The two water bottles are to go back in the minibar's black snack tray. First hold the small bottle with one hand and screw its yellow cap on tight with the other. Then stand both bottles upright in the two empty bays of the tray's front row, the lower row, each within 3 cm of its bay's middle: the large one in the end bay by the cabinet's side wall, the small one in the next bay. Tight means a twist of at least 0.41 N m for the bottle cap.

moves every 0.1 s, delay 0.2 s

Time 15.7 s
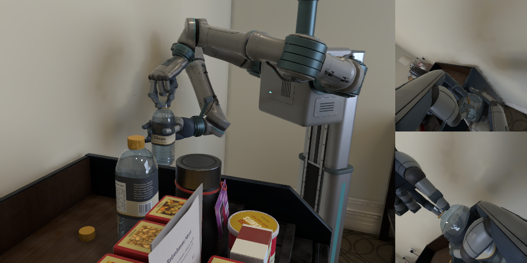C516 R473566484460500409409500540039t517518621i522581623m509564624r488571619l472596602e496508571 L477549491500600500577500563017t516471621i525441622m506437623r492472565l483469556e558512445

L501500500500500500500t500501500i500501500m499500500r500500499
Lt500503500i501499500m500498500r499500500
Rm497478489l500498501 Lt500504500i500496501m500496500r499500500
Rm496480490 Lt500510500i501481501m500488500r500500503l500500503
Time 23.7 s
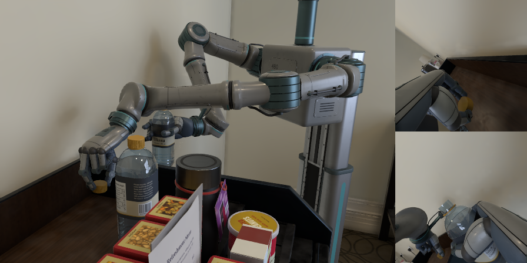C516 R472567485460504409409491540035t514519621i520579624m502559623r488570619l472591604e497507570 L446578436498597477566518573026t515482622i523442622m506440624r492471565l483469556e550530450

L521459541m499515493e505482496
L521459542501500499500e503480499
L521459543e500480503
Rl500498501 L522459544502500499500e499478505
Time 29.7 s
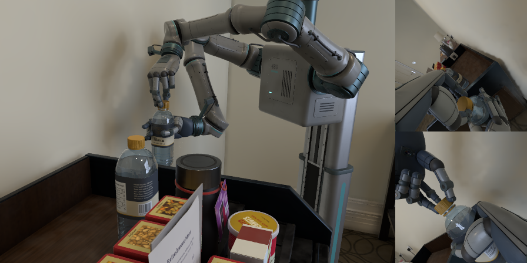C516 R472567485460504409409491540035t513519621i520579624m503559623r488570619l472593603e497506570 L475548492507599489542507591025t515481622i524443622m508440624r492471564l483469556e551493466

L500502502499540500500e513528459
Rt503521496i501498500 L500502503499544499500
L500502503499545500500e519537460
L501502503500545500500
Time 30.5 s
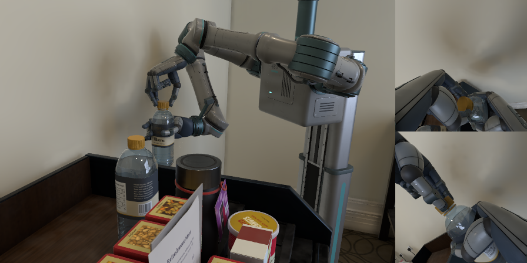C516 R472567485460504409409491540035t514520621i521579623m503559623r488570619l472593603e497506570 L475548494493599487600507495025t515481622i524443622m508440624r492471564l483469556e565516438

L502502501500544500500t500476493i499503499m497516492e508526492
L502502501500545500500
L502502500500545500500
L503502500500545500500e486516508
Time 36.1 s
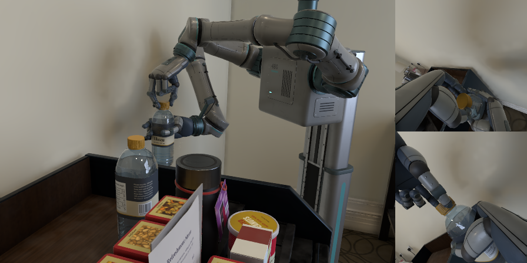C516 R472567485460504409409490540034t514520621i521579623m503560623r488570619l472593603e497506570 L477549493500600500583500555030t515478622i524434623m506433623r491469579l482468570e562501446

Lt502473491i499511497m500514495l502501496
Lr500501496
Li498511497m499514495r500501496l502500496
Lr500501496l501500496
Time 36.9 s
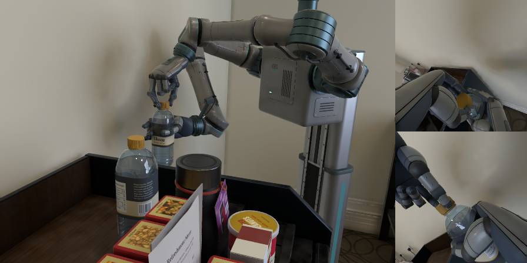C516 R472567485460504409409490540034t514520621i521579623m503560623r488570619l472593603e497506571 L477549493500600500583500555026t515475622i524435623m505434623r491471571l483469562e562501446

L500500500500501500500t503472490i498513497m500516494r500501496l500500497
L500500500500506500500t503472489i498513496r500500496
L500500500500512500500t503471488m499516493r500500496
L501500501500520499500t503470488i497514496m499516493e507516487
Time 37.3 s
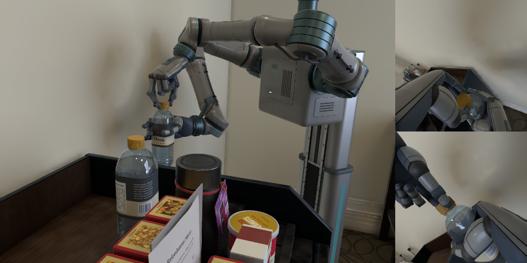C516 R472567485460504409409491540034t514520621i521579623m503560623r488570619l472593603e497506571 L477549493500600500585500552025t516475622i524435623m506435623r492472567l483469558e563501446

L501500501500526499500r500500497
L500500501500529499500t502469488m500517493
L500500501499530499500t501469487i498516495e508520487
L500500501499531499500t501468487r500499497
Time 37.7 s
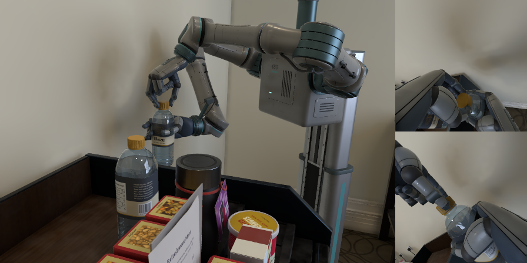C516 R472567485460504409409491540034t515520621i521579623m503560623r488570619l472593603e497507571 L477549493501600499599499514025t517475622i523434623m506435623r492472565l483469557e566508440

L500500501500531499500t501468486m499517492
L501500501500531499500t501467486e502518494
L501500501500530499500
L500500501499530499500
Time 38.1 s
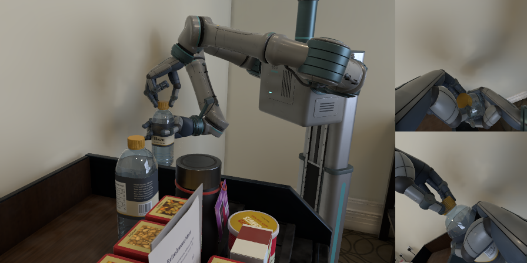C516 R472566485460504409409491540034t515520621i521579623m503560623r488570619l472593603e497506571 L477549493502600497596497474025t517475622i523435622m505436623r492471564l483469556e568516436

L500500501499530500500e495514501
L501500501499530499500
L501500501499530499500t498467486
L501500501500531499500e486509509
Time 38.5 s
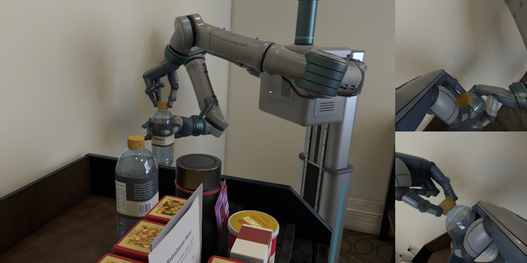C516 R472567485459504409409491540034t515520621i521579623m503560623r488570619l472593603e497506570 L477549493501600495572495431024t521474622i523434623m504437622r492471564l483469556e565522437

L501499501500531499500t493468486i499518495
L501499501499531499500
L501499501499530499500t488469486e480504516
L501500501499523499500
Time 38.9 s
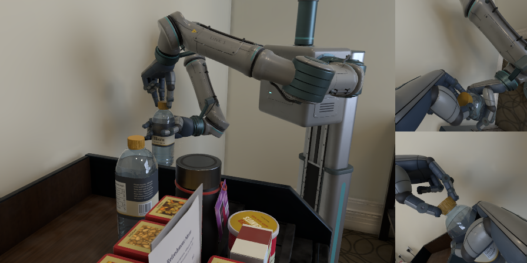C516 R472566485459504409409490541033t514521621i521579623m503559622r488570619l472593603e498506570 L477549494500600494541494409022t525473621i523433623m504438622r492471564l483469556e559524441

L501500500499516500500t485470486i498520494
L501499500499512500500
L501499500500511499500t483471486m502515493
L501499500500511499500
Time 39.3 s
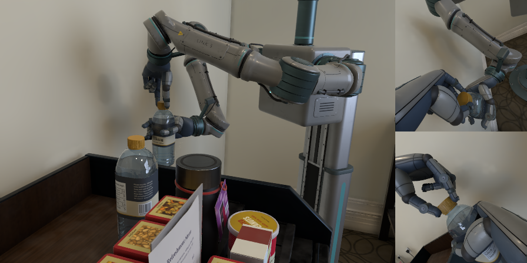C516 R472566485458504409409490541032t514522620i521580623m503558622r488570619l472593603e498506570 L477549494498600493516494402021t525472621i524433623m503438622r492471564l483469556e555525445

R500500500500500500500 L500500500500497500500
hold
hold
Rt500516497i500496500m502484492 Lt485470486i497518495m502517492
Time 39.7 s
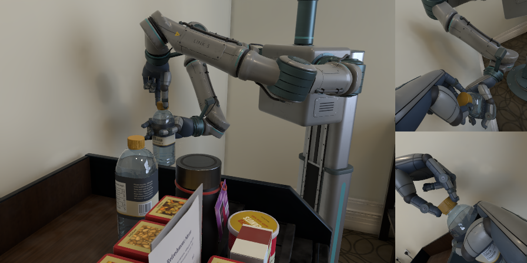C516 R472567485457504410410490543030t514524620i521581623m503556621r488570619l472593603e498507569 L476549494499600494517494402022t522473621i524433623m503437622r492471564l483469556e555525445

L500499501499502500500
Lt493481493i499511498m502511495r500500499
L501499500499501500500t498497499i500502499m501502499r500500499l501500500
L501499500500499500500t500502500i500498500m500498500r499500500l500500499
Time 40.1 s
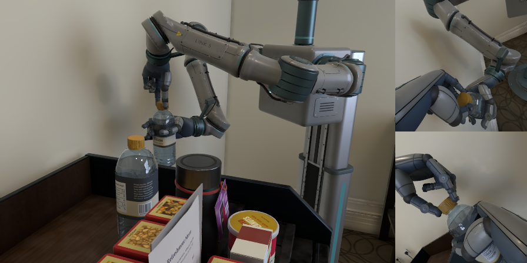C516 R472567485457504410410490543029t514524620i520580623m502556621r488570619l472593603e498507569 L476549494499600493516494402023t523473621i524433623m503437623r492471564l483469556e555525445

L501499501500496500500t499504500i500496500m499496500r499500500l500500501
R500499501 L501499501500491500500t497507500i500492500m499490500r500500502l500500502
L501499500500484500500t494508500i500491500m501487500r500499507l500501505e510502491
L501500499501474500500t493506500i499495500m503490500r500499506l500500506
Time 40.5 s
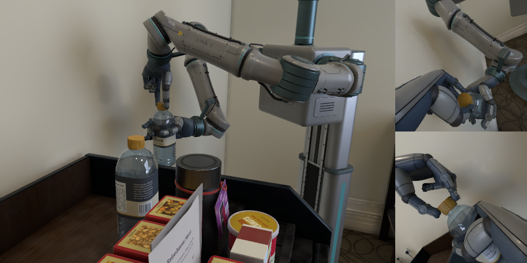C516 R472567485458504409410490542030t513524620i520580623m502556621r488570619l472593603e498507569 L476549494499600493526494404035t522479622i525427623m502430623r492471566l483469557e556524444

L501500499502461501500t494502500m503496500l500499510
L502499499502453502500r500498507l500498510e525491482
L502498500503449502500r500499503
L501499501503453502500t499499500m501500500r500499503e516485492
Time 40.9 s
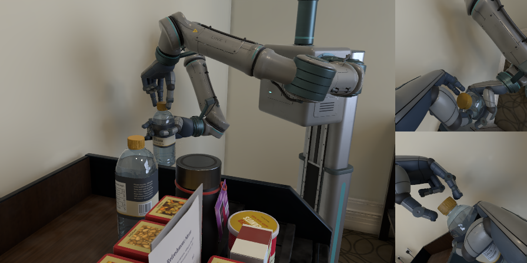C516 R472567485458504409410490541030t513524620i520580623m502556621r488570619l472593603e498507569 L477549493501600495570496429044t516482622i524424623m505423623r492470573l482469566e565522437

L501499501502464502500r499500502
L501500501501475502500l500499502
L500500499500488501500
Rt503516497 Lr500500501
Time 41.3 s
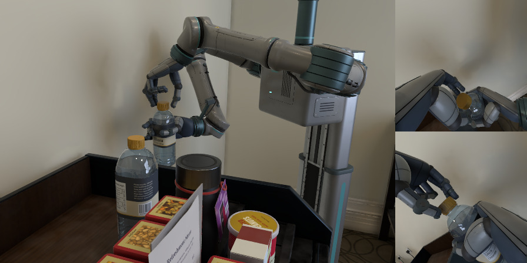C516 R472567485458504409410490541030t513524620i520580623m502556621r488570619l472593603e498507569 L477549494500600499597500475043t515482622i524424623m506423623r491469577l482468570e569516435

hold
hold
L500499501t500496500i500505500m500505500
hold
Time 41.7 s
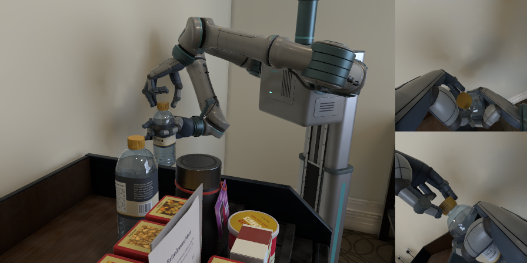C516 R472567485458504409410490542030t514523620i520580623m502556621r488570619l472593603e498507569 L477549493500600499598500479043t515482622i524424623m506424623r491469578l481468571e569516436

L500500501t500496500i500505500
Lt500496500i500505500m500505500
Li500505500
Lt500497500i500505500m500504500
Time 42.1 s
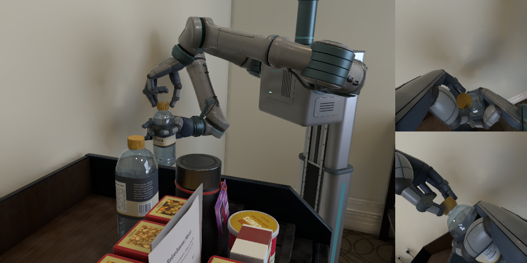C516 R472567485458504409410490542030t514523620i520580623m502556621r488570619l472593603e498507569 L477549494500600499598500479033t515477622i524430623m506429623r491469578l481468571e569516436

Lt500496500i500505500m500499500
Lt500495499i500503499m500503499r500500499
Ri500496500m503485493 Lt501482495i499509498m499509497r500501496l501500497
Lt503472489i498515496m499515495l502501496
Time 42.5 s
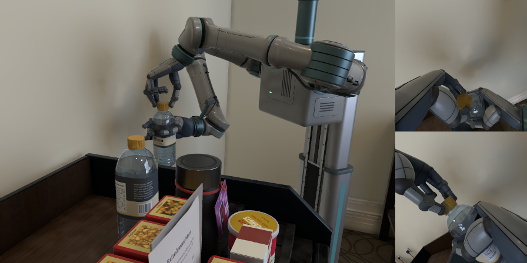C516 R472567485458504409410490542030t513523620i520580623m502556621r488570619l472593603e498507569 L477549494500600499598500479029t515475622i524433623m506430623r491469578l481468571e569516436

Lt502477492i498512497m499512496r500501496
L501499500t502476492i498514497m500512496r500501496l502500496
Lt502476491r500501496l502500496
Lt502475491m500512496r500501496
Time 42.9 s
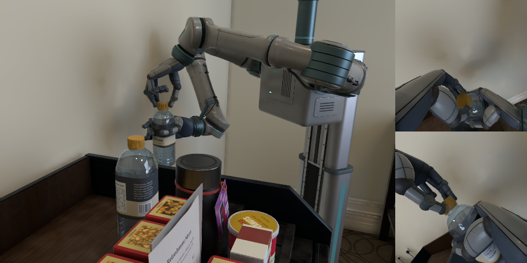C516 R472567485458504409410490542030t514523620i520579623m503556621r488570619l472593603e498507569 L477549494500600499598500479026t515474622i524434623m506433622r491470574l483469566e569515436

Lt502475490i498515496m500513495r500501496l501501496
L500500500500501500500t502474490r500501496l500501496
L500500500500505500500r500501496
L501500500500510500500t503471488i497516495m500514494r500501496l500500497
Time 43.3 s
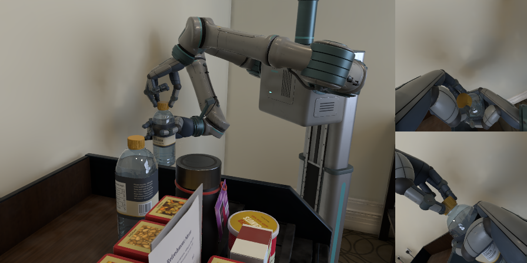C516 R472567485458504409410490542030t514523620i520579623m503556621r488570619l472593603e498507569 L477549494500600499597500477025t516474622i524434623m506433623r492471570l483469560e569516436

L501500500500517500500t503468486i497518495m499516494r500500496
L501500501500523500500r500500496e496513500
L500500501500526500500t500468486l501500499
L500500501499526500500t498468486i498519494r500500497
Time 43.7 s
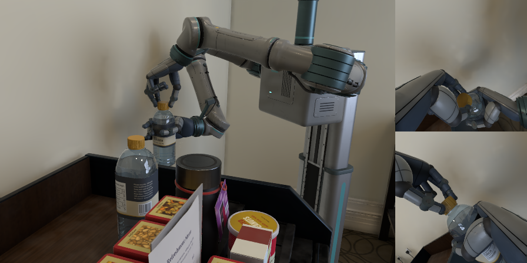C516 R472567485458504410410490542030t514523620i520579623m503556621r488570619l472593603e498507569 L477549494500600499588500452024t521473621i524434623m505434622r492472566l483469557e569519435

L501499501499526500500t495469486i498520494m501514494
L501499501500527499500e489512506
L501500501500527499500t489470486i497520494r500499498
L501500501499526500500t486470486m501511495
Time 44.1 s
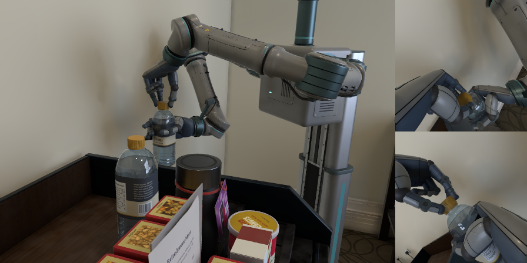C516 R472566485457503410410490543029t514523620i520579623m503556621r488570619l472593603e498507569 L477549494499600498567499426022t527472621i524433623m505437622r492472565l484469556e565523437

L501500501499520500500
L502499501500514500500t483469486i498522494m501509497
R501499500500500500500 L501499500500499500500
Lt481470485m502508496
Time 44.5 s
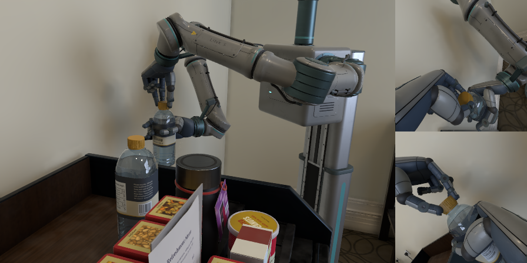C516 R472567485456503410410490543029t514524620i520579623m503556621r488570619l472593603e498507568 L477549494499600498544499410021t528471621i523432623m504438621r492471564l484469556e561525440

hold
hold
Rt500515497m502486493r499500500 L500500501
Rt500512498i500497500m501489495 L500500501500500500500
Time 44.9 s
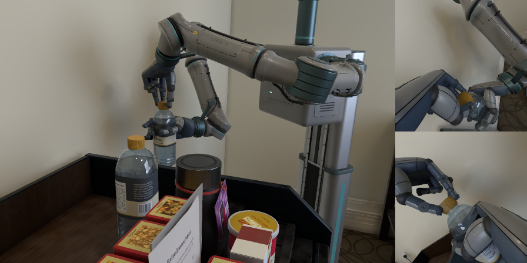C516 R472566485455502411411490545029t515524620i520579623m503556621r488570619l472593603e498507567 L477549494499600498550499413022t525471621i525432623m505436622r492471564l484469556e562524439

R501499500t500504499i500499500m500496498r500499500 L501500500500493500500
R501499500501497500500t500499500i500501500m497500500r501501500l500501500 L501500499499486500500i497521494
Rt500497500i500503500m499503500r501503500l500502499 L501499500500484500500t484470486m501511496e508496495
Rt500496500i500504500m499504499r500506500l500504498 L501499501500484501500
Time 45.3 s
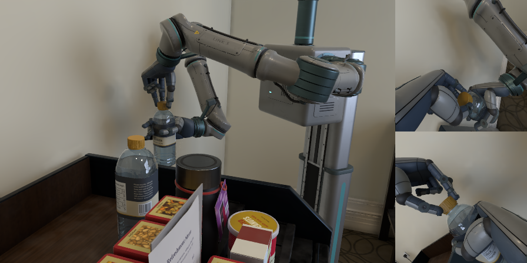C516 R472567485456503410411490544032t515523620i520581623m504558622r488570619l472593603e498507568 L477549493499600498560499420023t521472621i525433623m505434622r492471564l484469556e564523438

Rt500486501i500512498m499522500r500518500l500507496 L501498501500489501500t491471487i496517495m501516494
Rt500473501i501521495m499545499r500528500 L501498501500495500500t496471487i496515496m500518493
Rt500468499i502522494m500540500r500524500 L500498500500498500500t502472488i496513496m500519492
Rt500478498m501523499l500502499 Lt510473490i497509497m498521492
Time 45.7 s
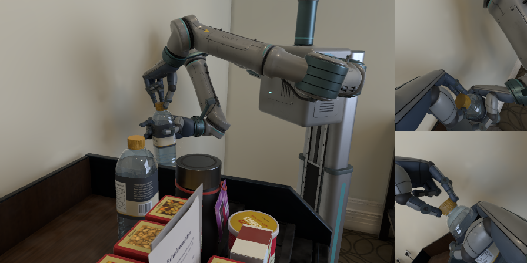C516 R472566485457503410410490543078t515501622i520599620m503590623r488592620l472600599e498507569 L477549494499600498573499432019t498470619i525442622m508430624r492471564l484469556e567522436

Rt500496499i501502499m501504500r499505499 Lt515481495i498503499m498518493
Rt500505501i500495502 Lt517483497i498502500m498517494
Rt500507502i500491503 Lt516481495i498504499
R501500501 Lt513480494i498507498m499516494
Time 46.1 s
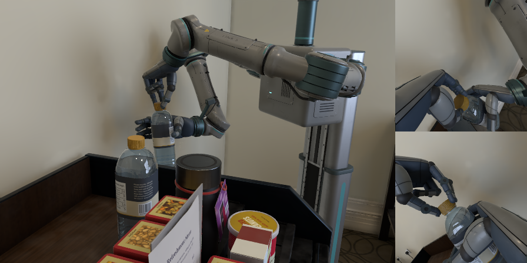C516 R472566485457503410410490542093t515490621i522606618m504602622r487601619l472601599e498507569 L477549494499600498573500432022t503472620i524439622m507430624r492471564l484469556e567522436

R503500505l500498501
R506500511500501500500 Lt507477492m499514495
R510499520
R514499528 L501498500t506477492i497511497
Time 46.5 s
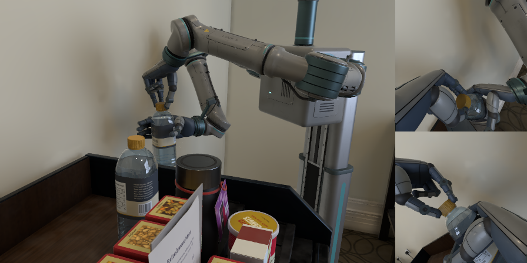C516 R474567489457504410410490543092t515494622i522600620m504601622r487601619l472599599e498506569 L477549494499600498573499432025t512473622i525436623m507431623r492471564l484469556e567522436

R515499531 L499498495
R514499529 L497497489
R512499523 L498494480500499500500e502502498
R508500516 L503490473500498500500e507501495
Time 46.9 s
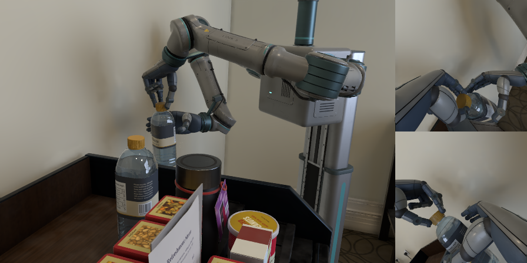C516 R480566502457504410410490543092t515494622i522600620m504601622r487601619l472599600e500500572 L476549490499600498573499432025t513474622i524436623m507432623r492471564l484469556e567522436

R504500508 L512484468500497500500e516496491
R502500503 L520477466500497500500t505475491i497512497m499514495e525493488
L525474464500496500500t506472489i497514496m499516494e527493488
L526473462500496499500t506469487i497516495m499517493e529494489
